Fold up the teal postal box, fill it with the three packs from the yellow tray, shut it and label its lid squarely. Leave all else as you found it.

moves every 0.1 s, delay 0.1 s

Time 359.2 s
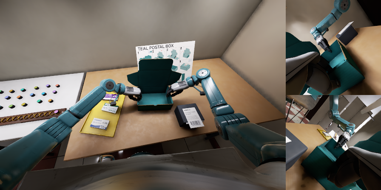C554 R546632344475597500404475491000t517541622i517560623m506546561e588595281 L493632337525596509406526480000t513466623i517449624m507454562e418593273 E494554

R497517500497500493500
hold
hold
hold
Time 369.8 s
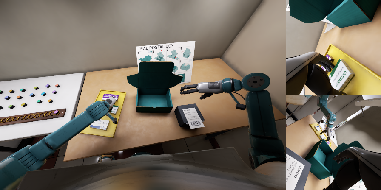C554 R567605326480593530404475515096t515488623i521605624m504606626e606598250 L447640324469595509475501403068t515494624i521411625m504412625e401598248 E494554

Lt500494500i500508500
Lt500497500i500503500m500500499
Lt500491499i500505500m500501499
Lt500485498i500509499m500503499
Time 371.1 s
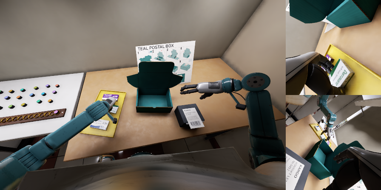C554 R567605326480593530404475515096t515488623i521605624m504606626e606598249 L448636324468594509473500404051t515485624i521420625m504420625e401597249 E494554

L529471504499514501500
L536474505499518501500
L538477506499519500500
L538480506499518500500
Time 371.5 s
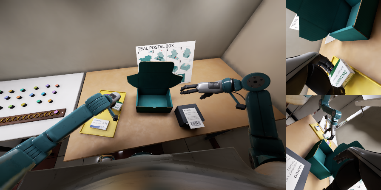C554 R567605326480593530404475515096t515488623i521605624m504606626e606598249 L460626326470594514454498411051t515485624i521420625m504420625e406596258 E494554

L538483507500518500500
L539486508500518499500
L539488508500518499500
L538490507500519499500
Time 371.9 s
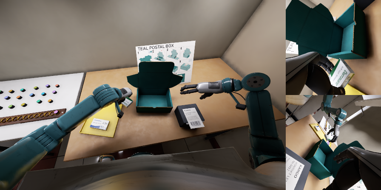C554 R567605326480593530404475515096t515488623i521605624m504606626e606598249 L476619329474594521432498426051t515485624i521420625m504420625e413594268 E494554

L536492507499519500500
L535494507499518500500
L535496506500518499500
L534498505500518498500
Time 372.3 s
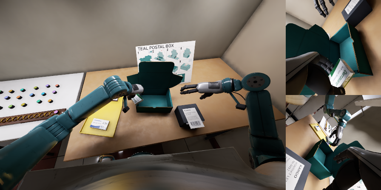C554 R567605326480593530404475515096t515488623i521605624m504606626e606598249 L492616332481595526415497448051t515485624i521420625m504420625e421590276 E494554

L532499505500518499500
L530501505500518499500
L529503504500519499500
L528505503500519499500
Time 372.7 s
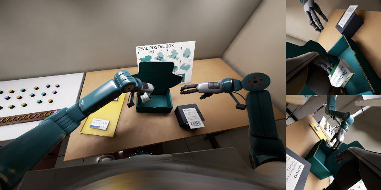C554 R567605326480593530404475515096t515488623i521605624m504606626e606598249 L508616335491595531403498476051t515485624i521420625m504420625e428587282 E494554

L526507502500518499500
L521514501500515499500
L515522501500511499500
L508529500500506499500
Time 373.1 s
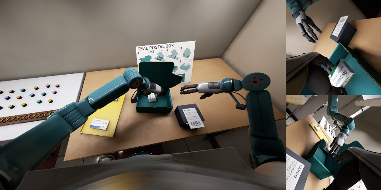C554 R567605326480593530404475515096t515488623i521605624m504606626e606598249 L517622336498595532400499498051t515485624i521420625m504420625e435585284 E494554

L503533499
L500535499
L499534500
L500527500
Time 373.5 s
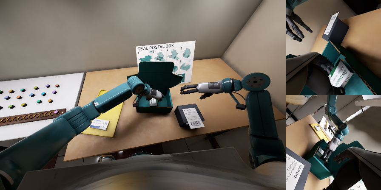C554 R567605326480593530404475515096t515488623i521605624m504606626e606598249 L518637336500595532400500500051t515485624i521420625m504420625e437590280 E494554

L500518500
L500509499
hold
hold
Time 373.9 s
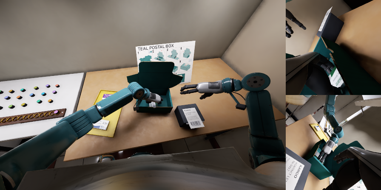C554 R567605326480593530404475515096t515488623i521605624m504606626e606598250 L518640336501595532400501500050t515486624i520421625m504420625e438591279 E494554

L500500501500500500500
hold
Lt500483498m500505500
hold
L500500500
hold
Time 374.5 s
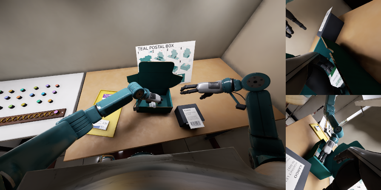C554 R567605326480593530404475515096t515488623i521605624m504606626e606598250 L518640336501595532400501500051t515485624i521420625m504420626e438591279 E494554

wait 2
Lt501485498i500509499
L500502500t500493500i500504500m500503500
L499504500500500501500t500501500i500499500m500499500
L499505499
Lt500501500i500498500m500498500
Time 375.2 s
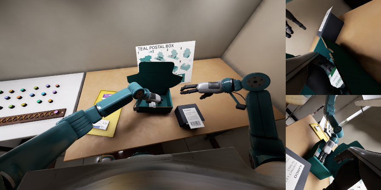C554 R567605326480593530404475515096t515488623i521605624m504606626e606598250 L518640336501595533400501500054t514488624i520420625m504419626e438591279 E494554

Lt500501500i500497500m500498500
Lt500502500i501495500m500496500
Lt501509500i501488501m500491500
Lt501511500i501485501m500493500
Lt501507500i502484501
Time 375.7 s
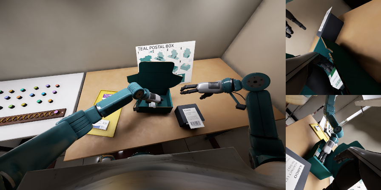C554 R567605326480593530404475515096t515488623i521605624m504606626e606598250 L518640336501595532400501500068t515495625i520415626m504411626e437591279 E494554

Lt500502500i502486499
Lt500499500
Li503494499
hold
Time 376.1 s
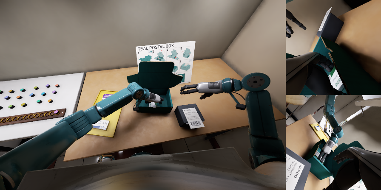C554 R567605326480593530404475515096t515488623i521605624m504606626e606598250 L518641336501595532400501500076t515497625i521403625m504410626e437591279 E494554

Li501504500
Li500506500
hold
L499495500t501494500i500505501m500502499
L498483500t501486500i501510501m500504499
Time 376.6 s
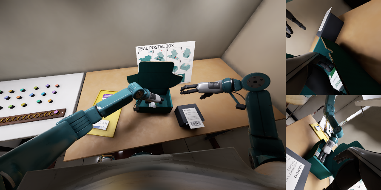C554 R567605326480593530404475515096t515488623i521605624m504606626e606598250 L518641336501595532400501500075t514497625i520405625m504410626e437591279 E494554

L500467501t501481499i500512501m500506499
L501456500t500504500i500501500m500498501
L497451500499498500500m500496501
L492451499499495498500
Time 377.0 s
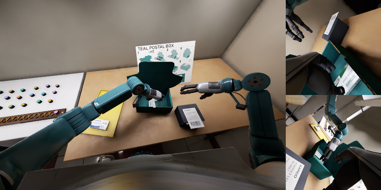C554 R567605326480593530404475515096t515488623i521605624m504606626e606598250 L517623336500595532400500499064t515491625i521412626m504411626e435586283 E494554

L484459498499491496500
L476469496498486495500
L471481495497482496500
L469490496497481497500
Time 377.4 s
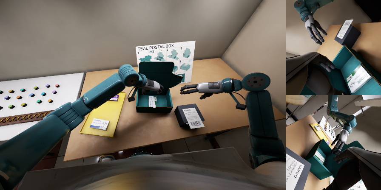C554 R567605326480593530404475515096t515488623i521605624m504606626e606598249 L508609334500595530402506480071t515496625i521410625m504410626e426586282 E494554

L469498497498481498500
L469503498498481498500
L469506499498481499500
L469508500498481500500
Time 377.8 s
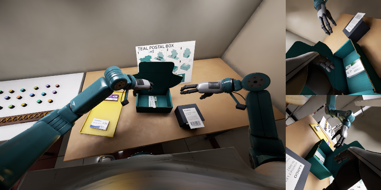C554 R567605326480593530404475515096t515488623i521605624m504606626e606598249 L495610333495596526412508453071t515496625i521410625m504410626e418590275 E494554

L468510501498481501500
L468512503498481502500
L468513505498481502500
L468514506499481502500
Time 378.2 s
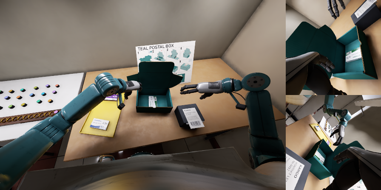C554 R567605326480593530404475515096t515488623i521605624m504606626e606598249 L481614334487597520429505430071t515496625i521410625m504410626e413592269 E494554

L468514507499481503500
L468513508499481503500
L468513510499481503500
L467514511499481503500
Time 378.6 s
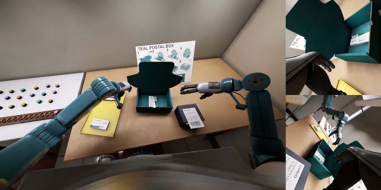C554 R567605326480593530404475515096t515488623i521605624m504606626e606598249 L468619336480597515448502415071t515496625i521410625m504410626e411594265 E494554

L467514512500481504500
L467513513500481504500
L467512515500481504500
L467512516500482504500
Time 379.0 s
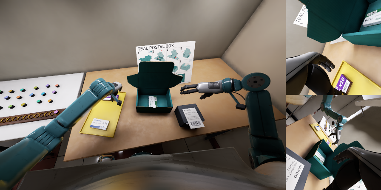C554 R567605326480593530404475515096t515488623i521605624m504606626e606598249 L452626342471595506478499403071t515496625i521410625m504410626e411595264 E494554

L473515514501485503500
L482519509501490502500
L491517504500495501500
hold
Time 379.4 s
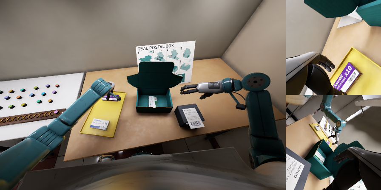C554 R567605326480593530404475515096t515488623i521605624m504606626e606598249 L443633346467595501494499400071t515496625i521410625m504410626e412596264 E494554

L499502500
hold
L500500500
hold
